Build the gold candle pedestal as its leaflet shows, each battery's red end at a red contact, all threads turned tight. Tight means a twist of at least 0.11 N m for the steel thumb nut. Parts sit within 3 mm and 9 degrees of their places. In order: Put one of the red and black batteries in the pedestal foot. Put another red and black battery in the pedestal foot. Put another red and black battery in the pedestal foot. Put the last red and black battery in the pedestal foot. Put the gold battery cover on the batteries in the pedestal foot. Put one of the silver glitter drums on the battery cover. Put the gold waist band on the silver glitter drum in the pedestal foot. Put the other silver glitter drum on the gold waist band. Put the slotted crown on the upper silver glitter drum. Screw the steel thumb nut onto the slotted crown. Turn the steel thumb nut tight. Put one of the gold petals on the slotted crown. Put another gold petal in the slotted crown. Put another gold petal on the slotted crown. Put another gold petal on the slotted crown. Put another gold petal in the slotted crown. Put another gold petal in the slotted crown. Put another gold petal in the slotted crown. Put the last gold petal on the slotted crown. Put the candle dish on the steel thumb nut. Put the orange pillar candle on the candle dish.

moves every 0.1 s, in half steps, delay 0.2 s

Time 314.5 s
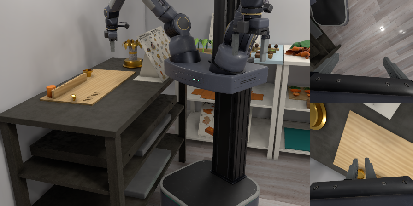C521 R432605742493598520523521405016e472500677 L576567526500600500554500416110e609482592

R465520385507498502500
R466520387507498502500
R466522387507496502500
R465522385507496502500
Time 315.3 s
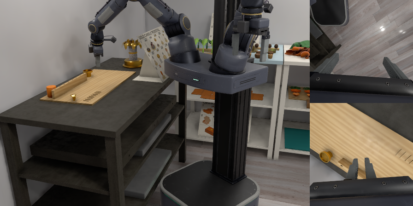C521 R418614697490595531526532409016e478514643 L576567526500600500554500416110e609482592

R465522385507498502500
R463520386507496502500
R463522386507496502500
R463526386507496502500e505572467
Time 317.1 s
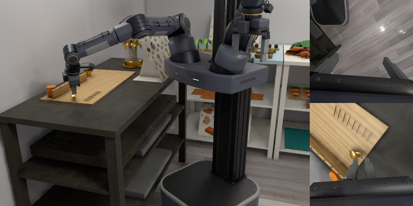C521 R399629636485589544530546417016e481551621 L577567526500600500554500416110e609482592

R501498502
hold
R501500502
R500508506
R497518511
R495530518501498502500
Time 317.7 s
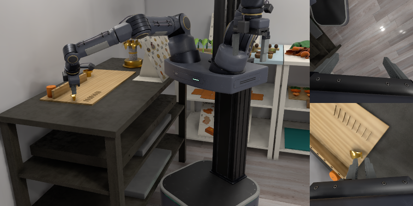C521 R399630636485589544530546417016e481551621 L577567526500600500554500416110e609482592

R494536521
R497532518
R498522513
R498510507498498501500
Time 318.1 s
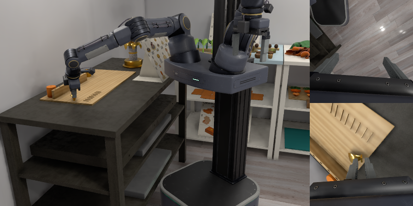C521 R398636639484588544530547417016e480554622 L577567526500600500554500416110e609482592

hold
hold
R502498501500500500484
hold
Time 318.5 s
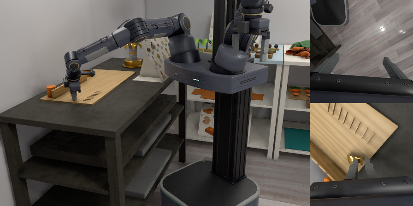C521 R397638640483589543531546417016e479555622 L577567526500600500554500416110e609482592

hold
hold
hold
hold
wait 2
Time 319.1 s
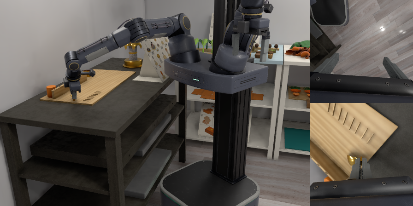C521 R397638640483588543531547417004e479555622 L577567526500600500554500416110e609482592

R501490502
R501480504
R507468517498502501500
R514460533498504499500e511468497
R522454558498508499500
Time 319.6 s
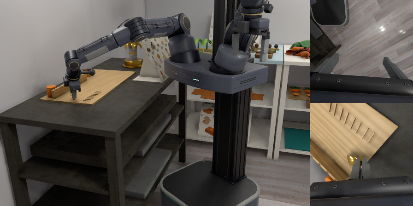C521 R397636640483589543531546417004e480552622 L577567526500600500554500416110e609482592

R528454579496512499500
R536458598493514498500
R543462612493516498500e498438521
R547464620493516498500e494440527
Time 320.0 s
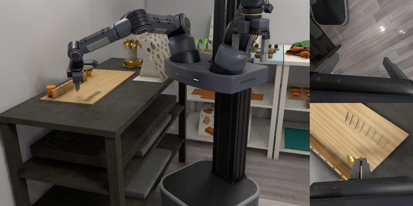C521 R402627653486590541525544414004e482541623 L577567526500600500554500416110e609482592

R546464618493516498500e489442533
R544464618493516498500e483442541
R542466617493516498500e479446548
R543466614493516498500e477448555
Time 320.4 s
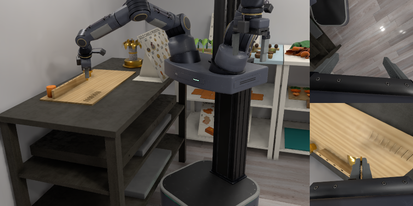C521 R410620674491592538517539410004e481531628 L577567526500600500554500416110e609482592

R544464616493516498500e476448559
R544464618493516498500e476452566
R543464614494516500500e477456570
R544464618494518500500e478458573
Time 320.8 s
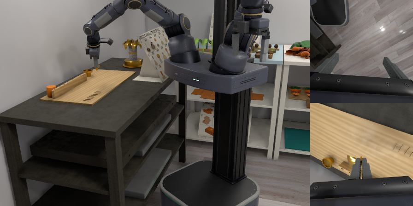C521 R419613698497594534507534406004e476519639 L577567526500600500554500416110e609482592

R544464616492516500500e478462578
R544464618492516500500
R543464612494516500500
R544464616494516500500
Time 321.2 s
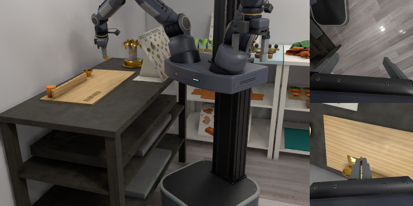C521 R429605725501596527495527404004e471508660 L576567526500600500554500416110e609482592

R544464616492516500500
R543464614492516502500e487488588
R541464615494516502500
R542464619494516502500
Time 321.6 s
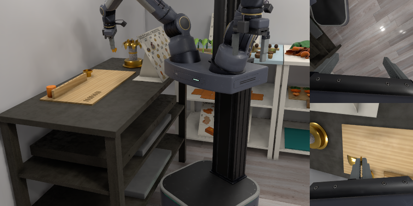C521 R437598746503597522485523404004e469503674 L576567526500600500554500416110e609482592

R543464614492516502500
R543464614492516502500e494512592
R543464614492516502500e492522592
R541464615495516504500e494528596
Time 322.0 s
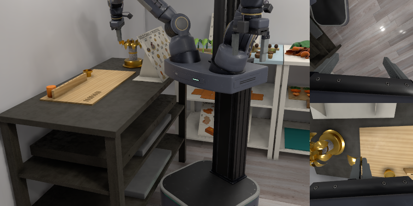C521 R445591770505598517474517405004e467503693 L576567526500600500554500416110e609482592

R543462614495516504500e499532601
R544462616495516504500
R544466616493516504500
R543474612493516504500
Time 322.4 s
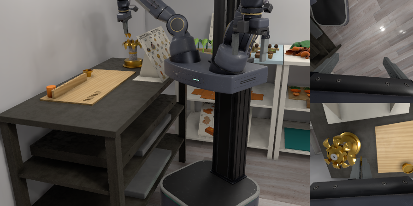C521 R454584794504599511462512408004e466508713 L576567526500600500554500416110e609482592

R539486601495516504500
R530514579495518504500
R523544556495516506500
R511568530495514506500
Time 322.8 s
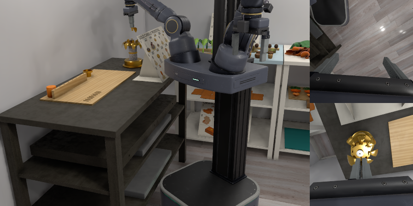C521 R463579819503600505451506413004e473522741 L576567526500600500554500416110e609482592

R506574513497512503500e494542523
R502562501497510503500e490532509
R502542499499506502500
R501520498
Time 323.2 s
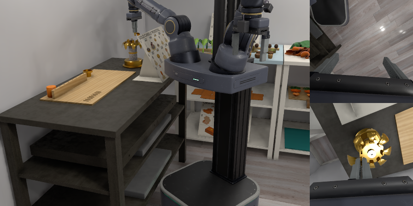C521 R465591825501600501443501418004e473529746 L577567526500600500554500416110e609482592

hold
hold
hold
hold
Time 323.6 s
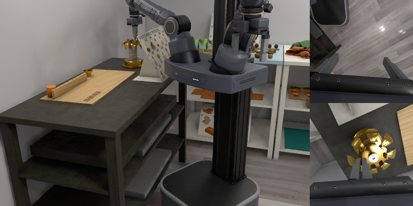C521 R465597825500600500441500419004e472531747 L576567526500600500554500416110e609482592

hold
R501498498
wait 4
R504502499
R504506499
R501510498
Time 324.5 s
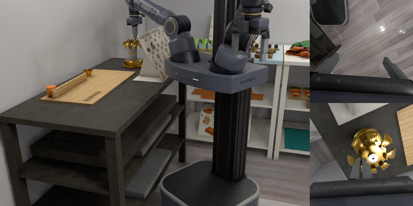C521 R465597825500600500441500419004e472531747 L576567526500600500554500416110e609482592

R501510498
R501510498
R502510499
R500512500
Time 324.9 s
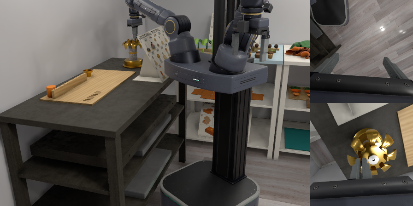C521 R465599824500600500441500419004e472532747 L576567526500600500554500416110e609482592

R502510499
R502506499
hold
hold
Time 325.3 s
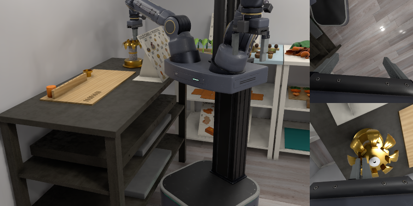C521 R465602824500600500441500419004e472533747 L576567526500600500554500416110e609482592

R501500498500500500510
R501500498500500500509
hold
hold
hold
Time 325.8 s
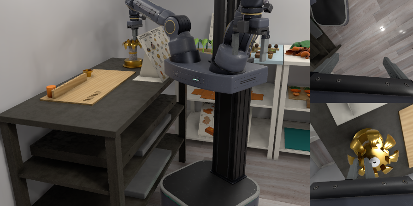C521 R465602824500600500441500419014e471533747 L576567526500600500554500416110e609482592

R502492499
R502482499
R496468493500502500500
R487456483
R467458466500504500500
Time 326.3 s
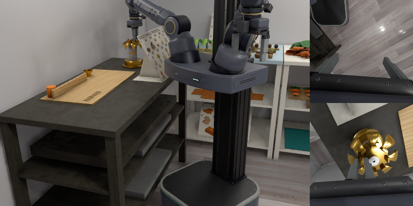C521 R464599824500600500440500420013e472531746 L576567526500600500554500416110e609482592

R450468446500506500500e473474452
R434492428500508500500e462476438
R421510418500508500540e458482431
R415522413500508500540e460490429
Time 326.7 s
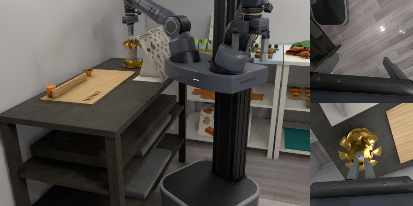C521 R457593816500600500438500422013e469527740 L577567526500600500554500416110e609482592

R411530408498510501540e461496428
R416532410498510501540e468500435
R413532407500510500540e468504435
R413532407500510500538e470510436
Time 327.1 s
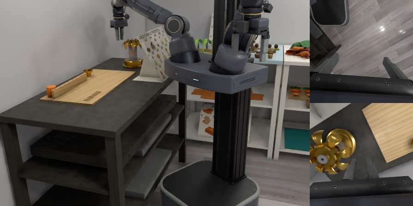C521 R438598798500600500433500426031e461524726 L576567526500600500554500416110e609482592

R411532408500510500500e471516440
R414536409500508500500e473522445
R414540409500508500500e474530449
R420546416498510501500e476536457
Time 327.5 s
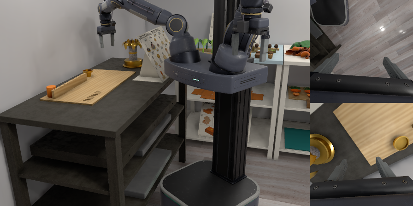C521 R420605779500600500428500431076e454526712 L576567526500600500554500416110e609482592

R418554416498510501500e478544461
R427556424500508500500e479546467
R438554435501506502500e481548472
R456542453501506502500e487538483
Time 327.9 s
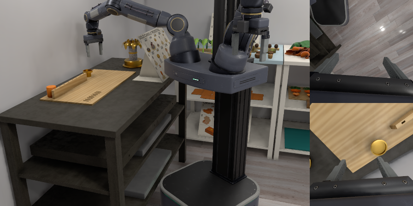C521 R402616761501600500423500436076e449533703 L576567526500600500554500416110e609482592

R472528469
R485512484498502501500
hold
R502500499
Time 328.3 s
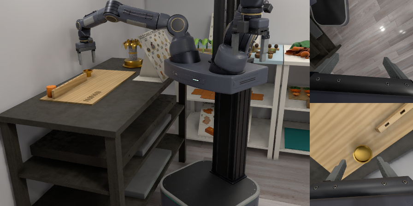C521 R393624751501600500421500439076e446542699 L576567526500600500554500416110e609482592

hold
hold
R502506499
R502518501
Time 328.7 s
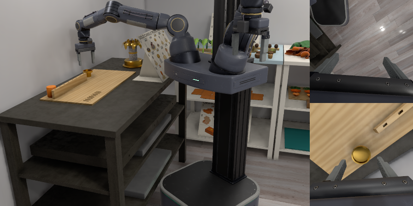C521 R393624751500600499421500439076e446542699 L576567526500600500554500416110e609482592

R502534501
R502548501
R502548499
R504538499
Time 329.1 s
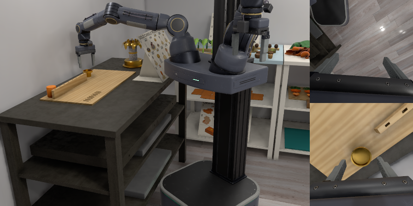C521 R393630751500600499421500439076e446544699 L576567526500600500554500416110e609482592

R502520501
hold
R502498499
R501496498501500502475
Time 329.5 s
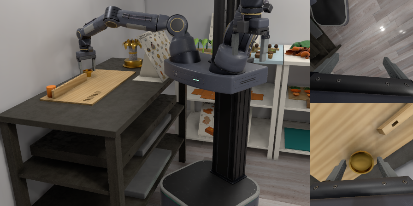C521 R393637752501600499421500439076e445549700 L576567526500600500554500416110e609482592

R502498499
hold
hold
hold
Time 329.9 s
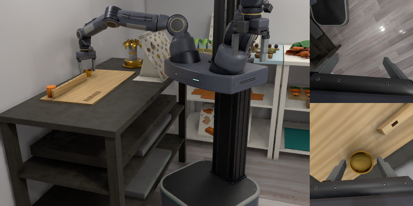C521 R393637751500600500421500439076e445549700 L576567526500600500554500416110e609482592

hold
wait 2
R502488499
R504478501
R512462511500502500500
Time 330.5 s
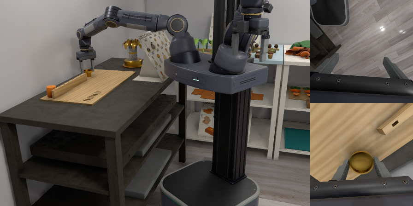C521 R393637751500600500421500439059e445549700 L576567526500600500554500416110e609482592

R523450522e506470498
R541436540500504500500e509458503
R556430554500506500500e514450512
R571428568500508500500e520446523
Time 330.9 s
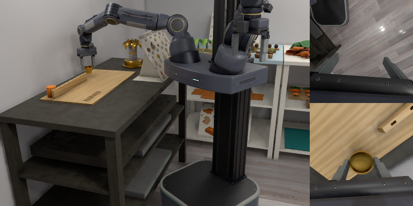C521 R396630753500600500420500440059e446544700 L576567526500600500554500416110e609482592

R577428575500508500500e522448531
R580430578500508500500e523454535
R583428581500508500500e525458541
R583430579500508500500
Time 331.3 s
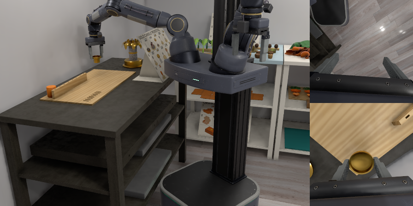C521 R411614768499600500417499444059e451531706 L576567526500600500554500416110e609482592

R581430580502508499500
R580432578500508500500
R580430578500508500500e528480552
R583430581500508500500
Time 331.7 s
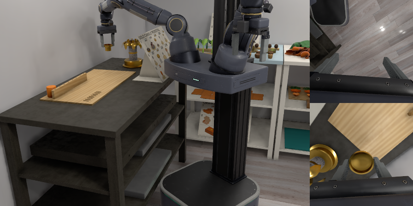C521 R427600785499600500414499449059e457523715 L576567526500600500554500416110e609482592

R580440578502506499500
R581456580502508499500
R578480577500508500500
R571504568500508500500e522524558
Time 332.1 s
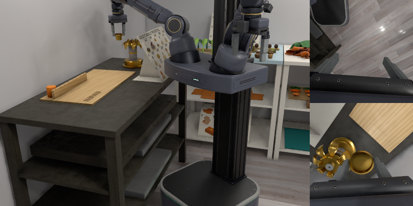C521 R444587802499600500411500454059e463521728 L576567526500600500554500416110e609482592

R564520560500506500500e518530551
R544526541502504501500
R529520527
R514512512
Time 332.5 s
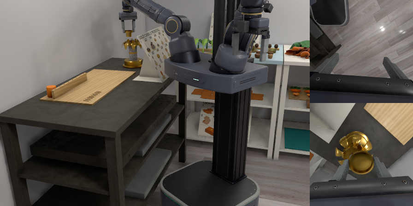C521 R456588814500600500409500458059e467525737 L576567526500600500554500416110e609482592

hold
R502498499
hold
hold
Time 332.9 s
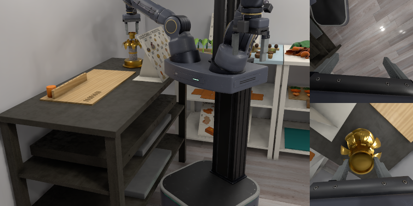C521 R460591818499600501409500459059e468527740 L576567526500600500554500416110e609482592

R502502499
R502506499
R502510499
R502512499
R502514499
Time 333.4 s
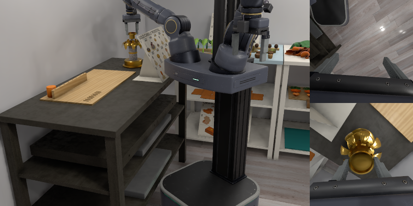C521 R460592818499600501409500459059e468527740 L576567526500600500554500416110e609482592

R502516499
R501516498
R501514498
R502510499
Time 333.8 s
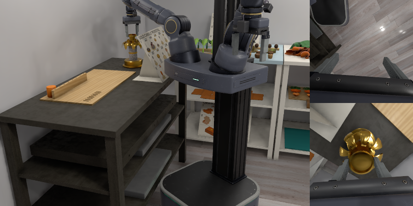C521 R460596818499600501409499459059e467529740 L576567526500600500554500416110e609482592

R502508499
hold
hold
hold
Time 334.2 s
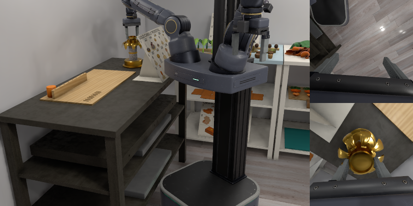C521 R460598818499600501409500459059e467530740 L576567526500600500554500416110e609482592

hold
R502500499500500500514
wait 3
R502498499
hold
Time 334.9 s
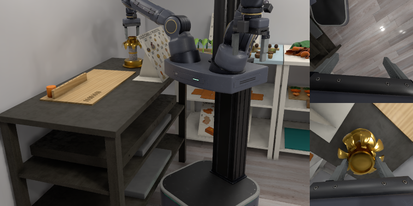C521 R460598818499600501409500459073e467530740 L576567526500600500554500416110e609482592

R502492499
R502484499
R504470493
R504456484500498500500
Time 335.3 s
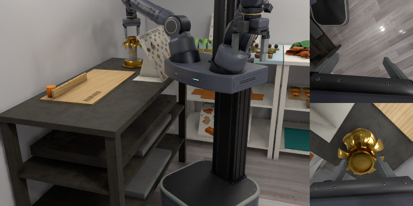C521 R460597818499600501409500459073e467530740 L576567526500600500554500416110e609482592

R501446468501494502500e498462467
R495444449501490504500e495450449
R483452430501488504500e494442433
R469468413501484504500e495440420
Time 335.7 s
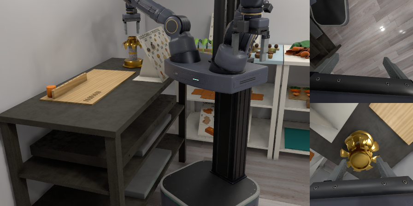C521 R460589814498600501410499456073e467524736 L576567526500600500554500416110e609482592

R456492403501482504500e493448414
R444510398501484504500e493458414
R438520400501484504500e495468420
R436524398501482504500e498474423
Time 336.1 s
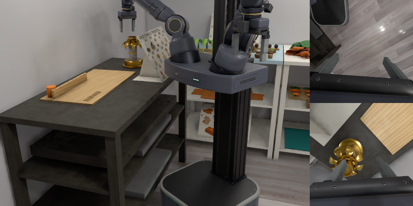C521 R451584793494600502416497445073e466510716 L576567526500600500554500416110e609482592

R436524398502482506491e501480427
R436524398502484506500e502484430
R433524397502484506500e501488433
R434524399501482504500e499494435
